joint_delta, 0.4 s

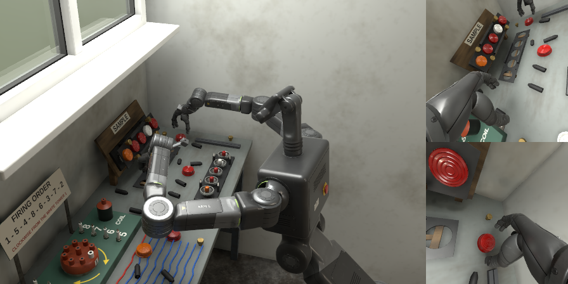R joints 99 39 -90 52 -109 59 -145, 727 -379 73, 0 1 -100, 96 -28 -1, 72, tips 15 3 125, 24 91 126, 6 90 125, -10 40 66, -21 39 59. L joints 102 45 -78 106 76 -71 33, 540 121 154, 0 0 -100, -87 50 0, 74, tips 15 -2 124, 24 -91 125, 6 -91 125, -10 -40 66, -21 -39 60. Torso joints 191. Base. Camera -294 1261 1132, 39 -77 -51, -88 -47 2

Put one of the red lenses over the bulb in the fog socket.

R484481497464494480499500t500500499i500500500m500500500r500500500l500500500 L500501500501501500500501t500500500i500500500m500500500r500500500l500500500 B500500500
